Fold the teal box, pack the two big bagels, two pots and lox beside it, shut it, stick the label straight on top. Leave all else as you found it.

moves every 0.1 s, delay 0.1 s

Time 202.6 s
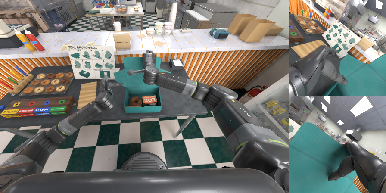C551 R502589396498563577498423563096t515487622i521606624m504606625r488607622l472603603e578581310 L449608370537542583591500460096t515512623i521394624m504394626r488393622l472396602e396604271 E499551

R501501490532500501500e497523490
R501509485525500501500l499502499
R501518480517500501500t501502501
R502528479511500501500t501502501l499502499
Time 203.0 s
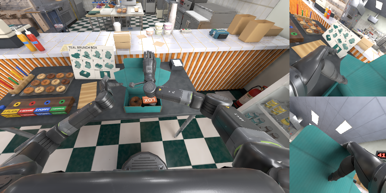C551 R502587392497531595499405531096t514487622i521609623m504606625r488607622l472605602e577589307 L449607370537542583591500460096t515512623i521394624m504394626r488393622l472396602e396604272 E499551

R502538482508500500500i500494502
R502545490507500500500i500491503l500497502
R502538496507500500500t500499500i500492503e488515493
R501525499l500497502
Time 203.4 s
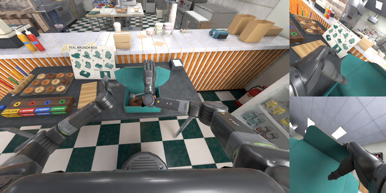C551 R502600385497520598499402520096t515489623i521606624m504606625r488607622l472606601e575596303 L449607370537542583591500460096t515512623i521394624m504394626r488393622l472396602e396604272 E499551

R502508497502500501500
R506490482
R511479466l500501500
R518479456500501500500i499499500e533498490
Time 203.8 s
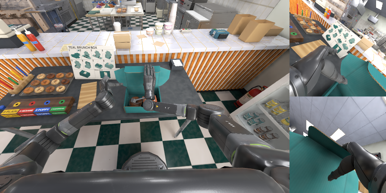C551 R503603382496517598499401517096t515487623i521604625m504606625r488607622l472604603e576597302 L449608370537542583591500460096t515512623i521394624m504394626r488393622l472396602e396604271 E499551

R523486454i499500500e533499487
R528496454e534501482
R530503457499500502500i500501499e532503479
R529509475494501514500i500501499e520507481
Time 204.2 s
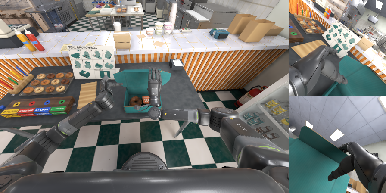C551 R512597363497518598500402518096t515487623i521604625m504606625r488607622l472603603e592597294 L449607370537542583591500460096t515512623i521394624m504394626r488393622l472396602e396604271 E499551

R525512495489503528500e507512485
R523513508486504536500e500513488
R523512510485504537500i500501500e501511488
R525509511485504538500e505507488
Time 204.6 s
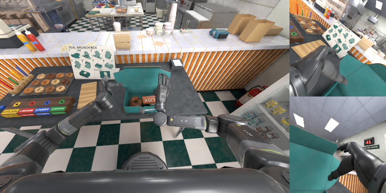C551 R522603361490530595536412532096t515487623i521605624m504606625r488607622l472603603e594602289 L449607370537542583591500460096t515512623i521394624m504394626r488393622l472396602e396604272 E499551

R526507511485504537500e508504489
R528505512485504537500e512501489
R530503513485504537500e515498489 L501499500
R531501515486504536500e518495489 L503499508
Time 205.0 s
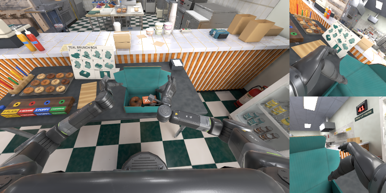C551 R532607366476542588575450544096t515487623i521606624m504606625r488607622l472603603e599602284 L449607370537542583591500460096t515512623i521394624m504394626r488393622l472396602e396604272 E499551

R530501517486503534500e518493491 L505499517
R522501523489503527500e510493498 L507499522500499500500
R512500530493502519500e499494507 L507499523
R499499537496501509500e487496517 L507498522
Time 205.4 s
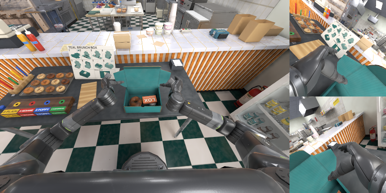C551 R541607374461542582589494545096t515487623i521606624m504606625r488607622l472603603e602600283 L451607377536542583592500460096t515512623i521394624m504394626r488393622l472396602e401604277 E499551

R492499539498500503500e480498521 L505499521
R491498526e484499516 L503499513
Re493499507
hold
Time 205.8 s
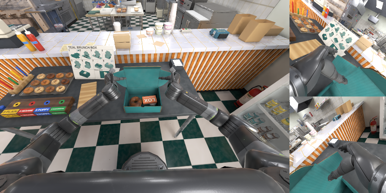C551 R539607386459543581589501545096t515487623i521606624m504606625r488607622l472603603e597599288 L453607384536542583592500460096t515512623i521394624m504394626r488393622l472396602e404604280 E499551

hold
hold
hold
hold
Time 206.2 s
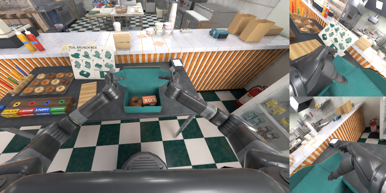C551 R539607386459543581589500545096t515487623i521606624m504606625r488607622l472603603e597599289 L453607384536542583592500460096t515512623i521394624m504394626r488393622l472396602e404604281 E499551

R499499500 L498499500
hold
hold
hold
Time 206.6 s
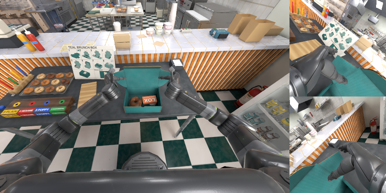C551 R539607387459543581589500545096t515487623i521606624m504606625r488607622l472603603e597599289 L452607384536542583592500460096t515512623i521394624m504394626r488393622l472396602e404604280 E499551

R487498494500501500500 L513499497
R476498488 L524498494500501500500
R477500478 L524499483500502500500e509505500
R487501471 L514500473e498504492
